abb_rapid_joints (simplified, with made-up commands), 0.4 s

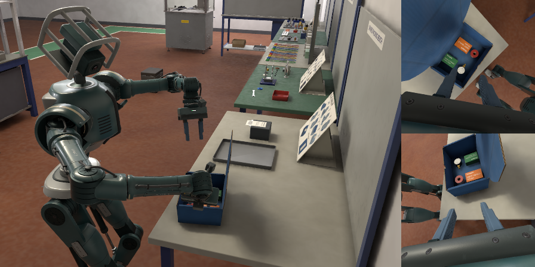R joints 85 57 -91 78 129 -76 -74, 505 -252 196, -8 65 -76, 99 0 -10, 50. L joints 88 37 -74 108 92 -83 5, 448 57 284, 13 -35 -93, -92 -40 2, 45. Torso joints 430. Base. Camera 606 -1228 903, -9 90 -42, 99 11 1
T_ROB_R: MoveAbsJ [84.7,56.6,-91.3,77.8,128.9,-76.0,-74.2], v10, fine, tool0;
T_ROB_R: g_MoveTo 50.4;
T_ROB_L: MoveAbsJ [87.5,36.6,-73.5,108.1,92.0,-83.0,5.2], v10, fine, tool0;
T_ROB_L: g_MoveTo 45.3;
Set_torso [429.8];
Set_base [0.0,0.0,0.0];

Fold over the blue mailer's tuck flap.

T_ROB_R: MoveAbsJ [88.2,41.2,-90.2,59.1,129.5,-80.9,-74.5], v300, fine, tool0;
T_ROB_L: MoveAbsJ [88.5,33.8,-70.8,96.9,94.7,-83.5,-18.5], v150, fine, tool0;
Set_base [0.2,0.2,0.0];
